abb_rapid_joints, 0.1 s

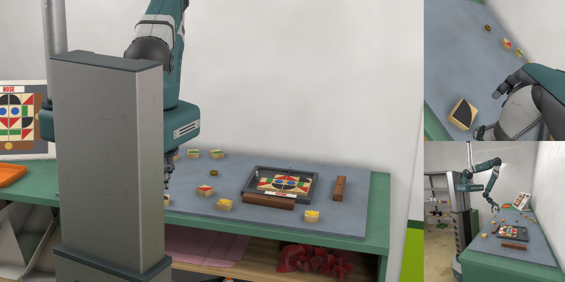R joints -25 65 142 -64 -5, 334 139 91, 2 -4 -100, 88 47 0, 35, tips 15 12 124, 15 81 125, 6 43 74. Torso joints 859. Base. Camera -1081 -833 821, 82 47 -33, 51 -86 2
MoveAbsJ [-24.5,65.0,142.3,-64.4,-4.7], vmax, fine, tool0;
g_MoveTo 35.0;
Set_thumb [14.8,12.3,124.4];
Set_index [14.8,81.4,125.1];
Set_middle [6.5,43.2,74.4];
Set_torso [858.7];
Set_base [0.0,0.0,0.0];

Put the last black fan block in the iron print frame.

MoveAbsJ [-26.8,71.0,138.0,-66.0,-4.5], vmax, fine, tool0;
g_MoveTo 35.5;
Set_thumb [14.9,11.8,124.4];
Set_index [14.9,81.5,125.1];
Set_middle [6.5,43.2,74.5];
Set_base [0.1,0.0,0.0];
